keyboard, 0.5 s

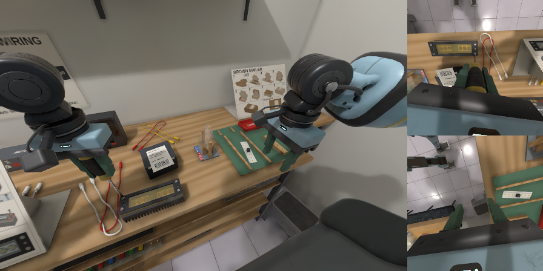R 196 281 247, 0 100 0, -35 0 94, 55. L -244 271 197, 1 100 1, -99 1 -12, 29. Base. Head -21 39. Camera 472, 0 63 77, 100 0 0

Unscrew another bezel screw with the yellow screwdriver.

L> a1 w2 e64 x29
